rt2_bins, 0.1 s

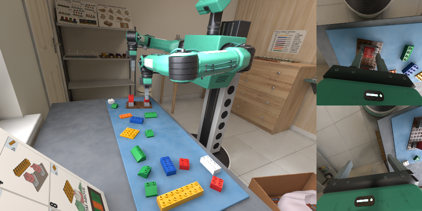R 464 -320 192, 0 -1 -100, 18 98 -1, 110. L 456 -36 69, -1 1 -100, 27 96 1, 41. Base. Camera 777 788 401, -40 -82 -40, -91 42 6

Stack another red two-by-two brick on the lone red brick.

0 128 128 128 128 128 128 0 129 135 133 128 128 128 159 128 128 128
